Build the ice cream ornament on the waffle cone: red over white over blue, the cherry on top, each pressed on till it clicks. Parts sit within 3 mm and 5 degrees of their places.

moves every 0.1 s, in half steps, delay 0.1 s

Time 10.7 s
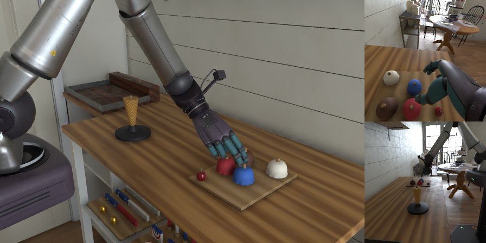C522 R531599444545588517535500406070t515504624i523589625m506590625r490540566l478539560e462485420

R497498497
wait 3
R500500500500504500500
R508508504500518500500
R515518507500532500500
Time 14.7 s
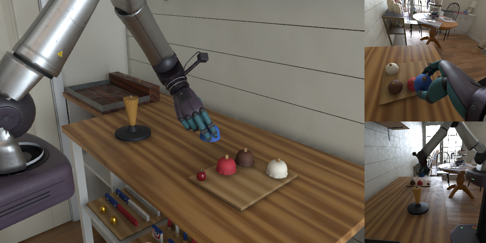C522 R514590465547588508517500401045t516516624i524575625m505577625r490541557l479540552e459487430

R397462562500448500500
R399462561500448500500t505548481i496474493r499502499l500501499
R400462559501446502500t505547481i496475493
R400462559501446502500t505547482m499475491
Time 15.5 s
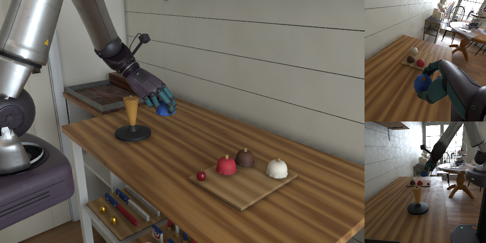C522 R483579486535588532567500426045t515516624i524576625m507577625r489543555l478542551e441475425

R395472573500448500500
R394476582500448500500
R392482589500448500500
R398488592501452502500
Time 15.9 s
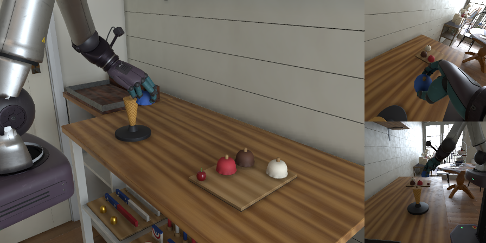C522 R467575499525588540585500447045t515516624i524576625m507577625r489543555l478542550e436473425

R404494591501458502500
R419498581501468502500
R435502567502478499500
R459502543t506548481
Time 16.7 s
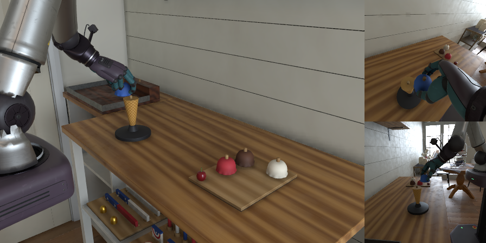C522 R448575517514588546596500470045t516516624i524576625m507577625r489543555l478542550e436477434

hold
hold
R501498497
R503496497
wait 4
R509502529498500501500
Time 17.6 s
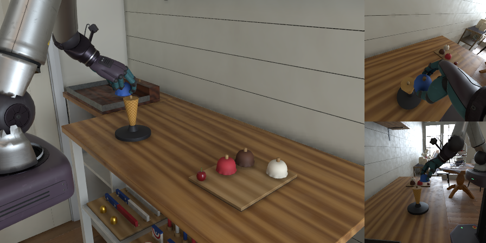C522 R448574517514588546596500470045t516516624i524576625m507577625r489543555l478542550e436477434

R515508558496500501500
R520516576
R520522571496500500500
R511518547
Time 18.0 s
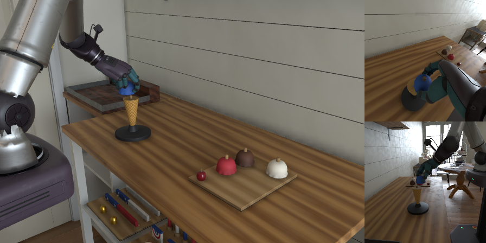C522 R451577527514589544595500470045t516516624i524576625m507577625r489543555l478542550e439482442

R507514523
R503512507
R500514500
R499516498
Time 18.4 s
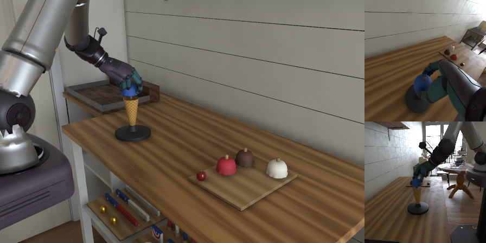C522 R452579530514589543596499470045t516516624i524576625m507577625r489543555l478542550e440484445

R499516498
R501512497
hold
hold
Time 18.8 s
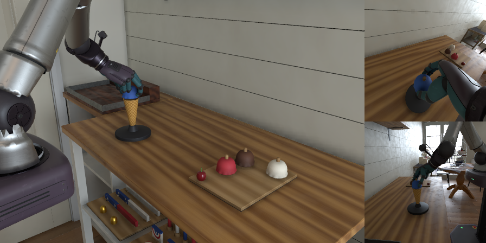C522 R452581530514589543596499470045t516516624i524576625m507577625r489543555l478542550e440485447

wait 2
R499510496
R498522494
R495532493
R495540493
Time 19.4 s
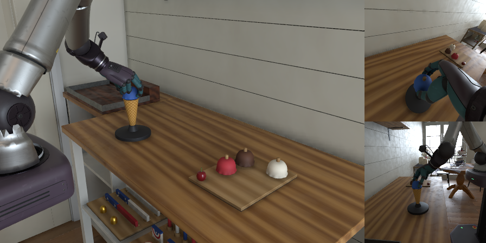C522 R452582530514589544596499470045t516516624i524576625m507577625r489543555l478542550e440486447

R495540493
Rt503550479i497472492m498474491
R497536497t502551478m498473490
hold
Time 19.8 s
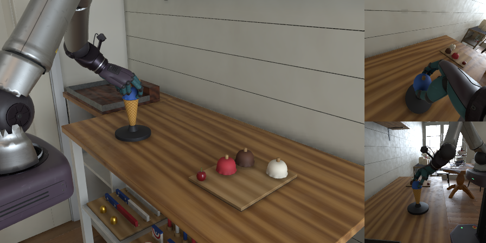C522 R452583530516588545596498471045t520516624i525576625m507577625r489543555l478542550e440486448

hold
R498514501t499528493i497485497m499486496
R501496502t499500500i500499500m500499500
R501492504t500498500i500502500m500502500
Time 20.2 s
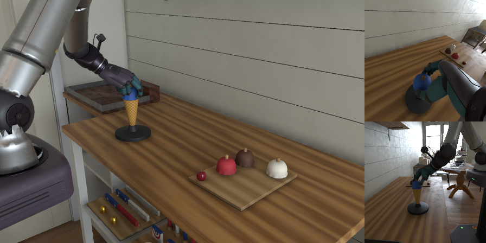C522 R452583530516588545596498471045t521516624i526576625m507577625r489543555l478542550e440486448

R500488500t500496500i500504500m500504500
R494470483t499490499i500510500m500510500r500499502l500499501
R489450459t497486499i499516500m500516500r501496504l501497503
R485436426500502500500t496491500i498509500m499512500r500499505l500499504
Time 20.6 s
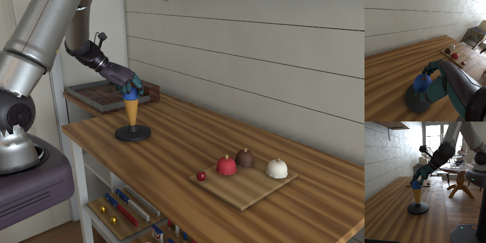C522 R451581530514589543596499470060t520509624i526584625m507584625r490543556l478541551e440484444

R489438402500504500500t496497500i498503500m499503500r500499503l501498505
R519458392500510500500t498502501i499498500m500497500r500500506l501499506
R556484392500516500500t499502500m500496500l501499504
R591504400500522500500t499501500i500499500r500499505
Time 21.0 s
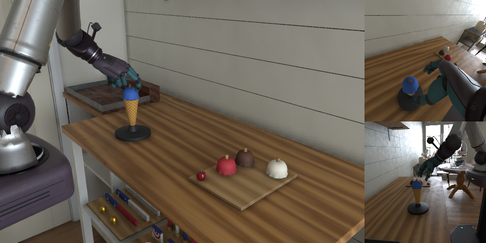C522 R450573518515589543595499469073t516503624i524590625m506591625r490541561l478539556e436477434

R609514408500526500500r500500502l500500501
R618520415502528499500
R620522421502530499500
R622524422502532499500
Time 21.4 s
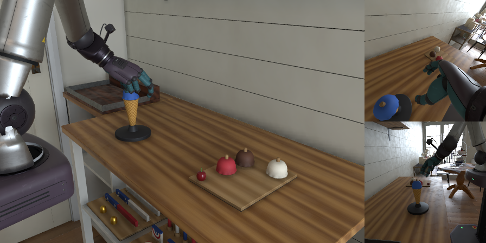C522 R467575502521589541590499456071t515504624i524589625m506590625r490540566l478539559e436473424

R626522425502534499500
R624524426502536499500
R626526427499536498500e546516498
R625528430499536498500
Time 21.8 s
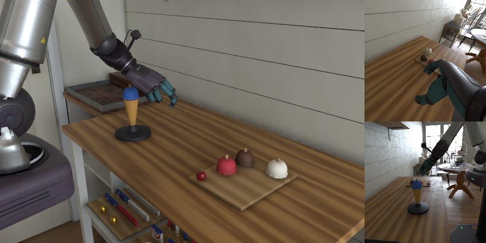C522 R487578491528588538580500441071t515504624i524589625m506590625r490540566l478539559e441474422

R627528429501536497500
R625528430502536499500
R625528430502536499500
R625530430502536499500
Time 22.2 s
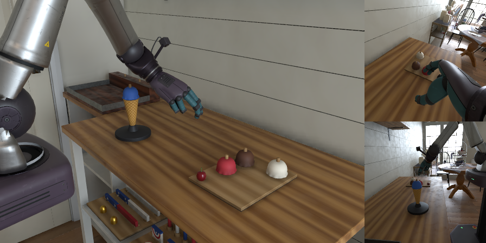C522 R504582481534588532569499428071t515504624i524589625m506590625r490540566l478539559e447477423

R624534432501534497500
R624536432501534497500
R624538432501532497500
R624538432501530497500
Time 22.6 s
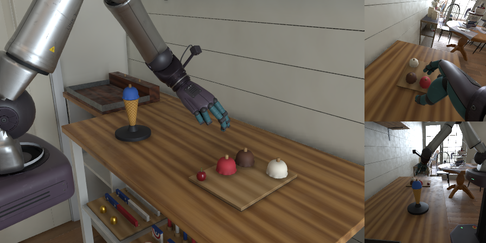C522 R526588469541588525553500415071t515504624i524589625m506590625r490540566l478539559e458484424

R622540431502528499500
R617542435502526499500
R606542441500522500500
R590538449499516498500
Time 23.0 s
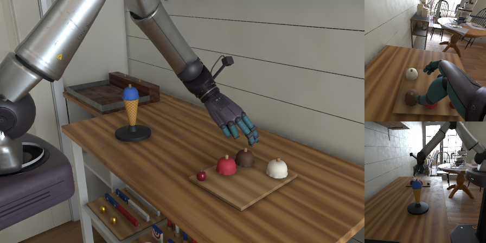C522 R542593460544587520541500409071t515504624i524589625m506590625r490540566l478539559e466489424

R570532459499510498500
R545520472
R524510485
hold
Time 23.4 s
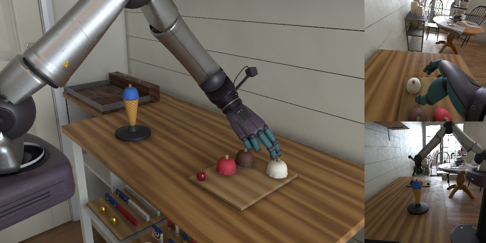C522 R556599453546587517534500406071t515504624i524589625m506590625r490540566l478539559e474497423

hold
hold
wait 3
R496500501
hold
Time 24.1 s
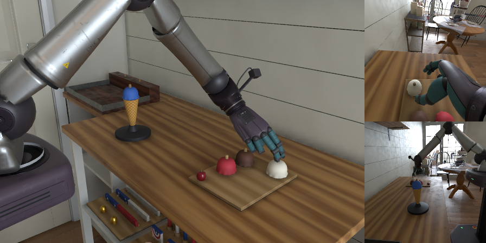C522 R556599452546587517534500406071t515504624i524589625m506590625r490540566l478539559e474497423

hold
hold
R497498499
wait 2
R517518504
R534538511502502499500
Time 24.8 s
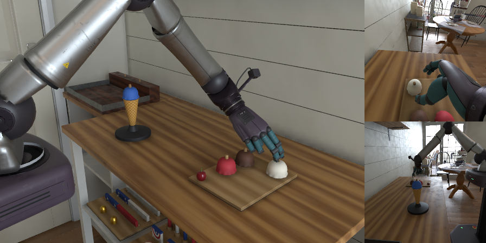C522 R556600452546587517534500406071t515504624i524589625m506590625r490540566l478539559e474497424

R544560514
R541568512
R526566507
R514558503
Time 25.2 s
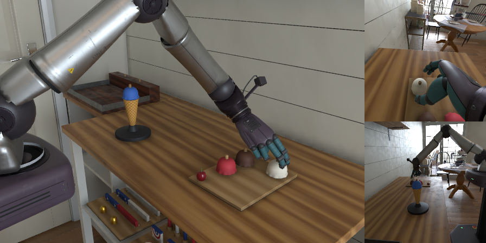C522 R562607454546587517533500406071t515504624i524589625m506590625r490540566l478539559e479504426

R505540502
hold
hold
hold
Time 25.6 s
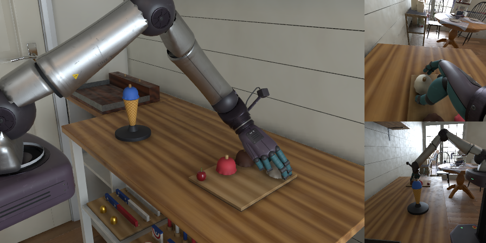C522 R564614455546587517533500406071t515504624i524589625m506590625r490540566l478539559e482510428

hold
Rt500507500i500494500m500494500
Rt500513500i500488500m500488500
Rt500513500i500488500m500488500
Rt500512500i500488500m500488500
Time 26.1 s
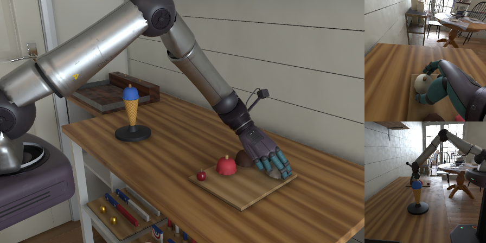C522 R564615455546587517533500406060t515509624i524584625m506584625r490540566l478539559e482510428

Rt500501500i500493500m500496500
Rt501518497i499493499m500492498r500500499l501501499
Rt503538489i498485496m499484494r500500497l501501498
Rt505552479i497478493m499477491l501501497
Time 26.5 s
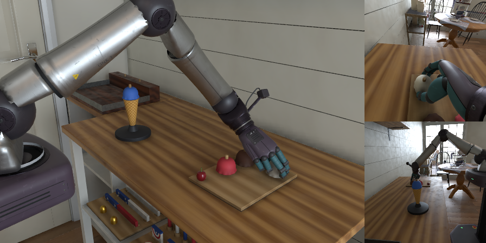C522 R564615455546587517533500406048t515514624i524575626m506578625r490540566l479539559e482510428

R497494499t505550480i498477493m499476491r500500497
R494472500t505551478i497473492m500472490r500500497l500500498
R488444502r500500497l500500498
R471414513500496500500r500500497l500500498
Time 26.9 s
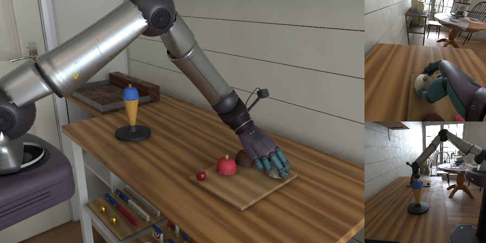C522 R563613455546587517533500406044t515517624i524575625m506578625r490540562l479540556e481508428

R450398525500492500500t504545483i498477494m499475492r500500497l500501498
R425396539500486500500t503538488i498481496m499479494l500501498
R407404548500482500500r500501497l500501498
R392416553500478500500l500501498
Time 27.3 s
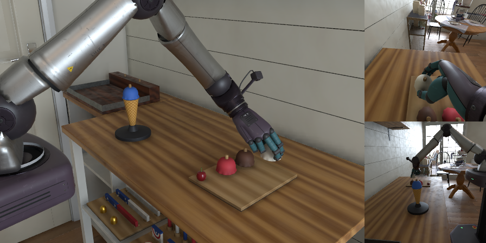C522 R556599459546587519537500407045t515517624i524575625m506578625r490540559l478541553e472496425

R384428556500474500500
R377436559500472500500
R374442558500470500500t503543484i498478494m500476492r499501499
R374446556500468500500t503542485m500477492
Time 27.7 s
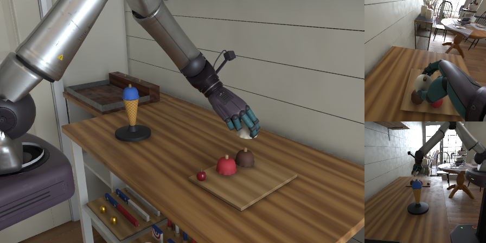C522 R541588467543587524548500412045t515517624i524575625m506578625r490541557l478541551e464488424

R374448556500466500500t503540486i498479495m500478493r500502499
R371448555500466500500t503540487i498480495
R371450555501464502500t504540486
R370450553501464502500t503538488i497481496m499479494
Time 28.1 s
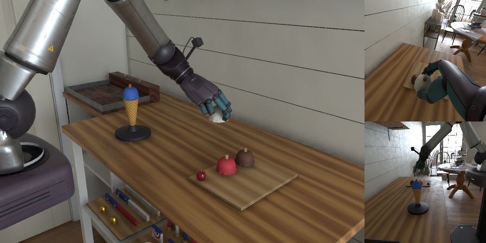C522 R521580477539587531562500422045t515517624i524575625m507578625r490543556l478542551e452479422

R370452553501464502500
R370454553500466500500t504540486i497480495m499478493
R370456553500466500500
R371458555500466500500t504538488i498481495m499479493
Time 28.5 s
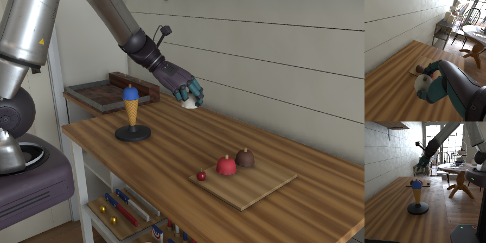C522 R499572487531587539577500437045t515517624i524575626m506578625r490543556l478542551e439472418

R370460557500466500500
R369466562500466500500
R371470567500468500500
R373476571500470500500
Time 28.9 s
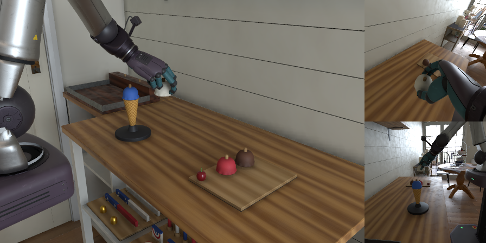C522 R478566497524587543587500451045t515517624i524575625m505578625r490543556l478542551e432470416

R376480574500472500500
R383488576500474500500
R393494572501478502500
R411500565501484502500
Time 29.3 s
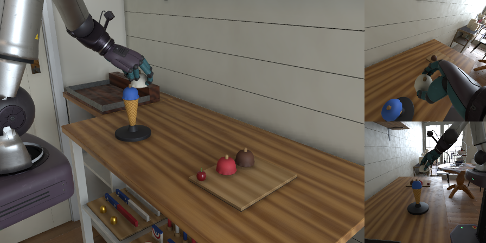C522 R462564507518587546593500463045t516517624i524575625m505578625r490543556l478542551e431470419

R428502553
R453502535500494500500
hold
Rt502538488m501479494
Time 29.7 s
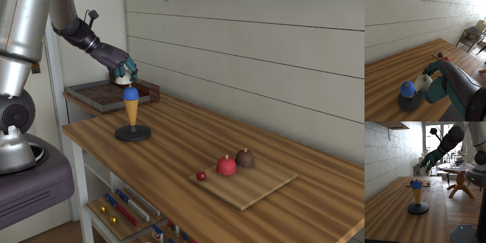C522 R449564517515587547595500470045t516517624i524575625m505578625r490543556l478542551e433473428

hold
hold
hold
hold
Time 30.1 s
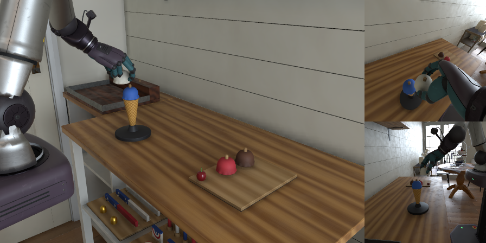C522 R448564518515587547596500471045t515517624i524575625m507578625r490543556l478542551e433473428

R503498497
hold
hold
R508500516498500501500
R514502537
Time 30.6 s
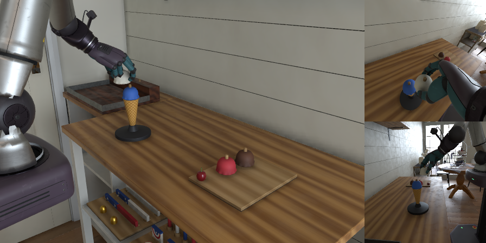C522 R448564518514587547596500471045t515517624i524575625m507578625r490543556l478542551e433473428

R519506557497500503500
R521510561497500503500
R518514553497500503500
R514516542
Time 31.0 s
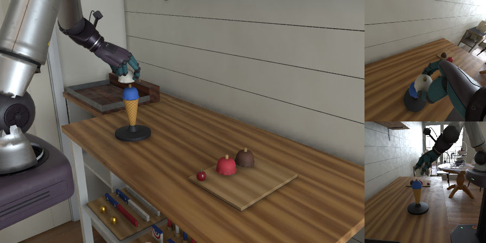C522 R451566527513588545596501471045t515517624i524575625m507578625r490543556l478542551e437478436

R509516524498500501500
R505514513
R503512503
R500512500
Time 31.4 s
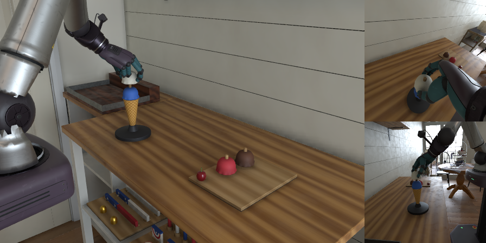C522 R453568531513589544596501470045t515517624i524575625m507578625r490543556l478542551e439480439

R499516498
R499518496
Rt504538488
hold
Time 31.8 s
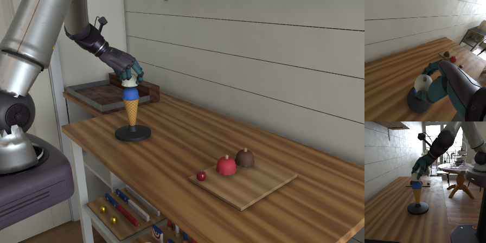C522 R452571531513589544596501471045t515517624i524575625m507578625r490543556l478542551e439481441

hold
hold
R500510496
R500522494
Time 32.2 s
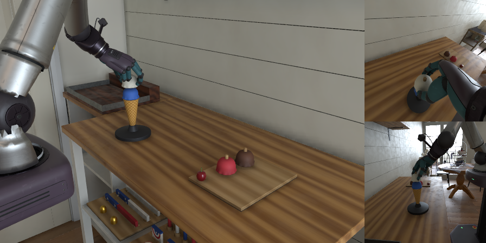C522 R452571531513589544596501471045t515516624i524575625m507578625r490543556l478542551e439481441

R499532492
R499538492t504541486i497480495m499478493
R499538492t504546483i497477494m498476492
R500536494t503550480i496474493m498474491
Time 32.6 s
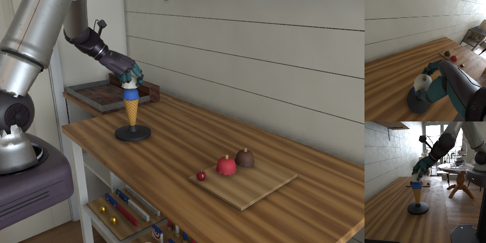C522 R452573530514588546596500471045t518516624i525575625m507577625r490543556l478542551e439482442

R500534496t503552477i496473492m498473490
hold
Rm499474491
hold
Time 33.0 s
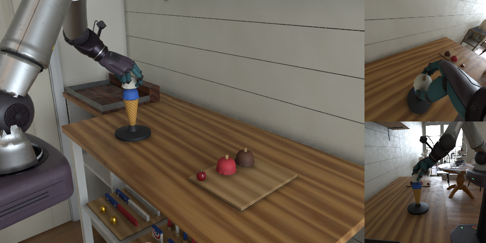C522 R452573530514588546596500471044t520517624i525575625m506577624r490543556l478542551e439482442

R501530497t500541486i497480495m499480494
R502512499t499515498i499493499m499493499
R504492500t499499500i500501500m499501500
R505488502t499497500i500503500m500503500
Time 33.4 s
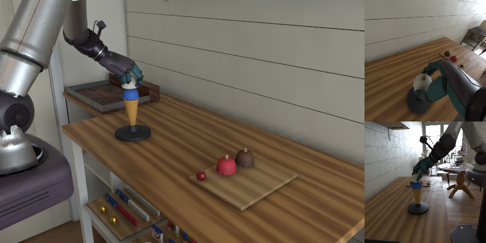C522 R452573530514588546596500471046t521516624i525576625m507577624r490543556l478542551e439482442

R504484499t499496499i500505500m500505500
R497466480t498486499i499515500m500516500r500498504l500499501
R491448452t496487500i499512501m500513501r500499504l501498505
R486438418500504500500t496493500i499508500m500506501r500498507l500499504
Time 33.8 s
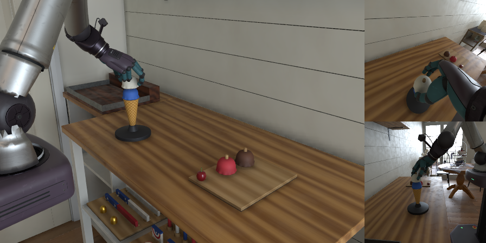C522 R453570530513589544596501470065t519506624i525586625m507587625r490542558l478541552e439481440

R492444392500506500500t497500500i499501500l500499503
R519472380500514500500t498503500r500500504l500500502
R553502380500522500500r500500502
R583528386500528500500r500500502l501500502
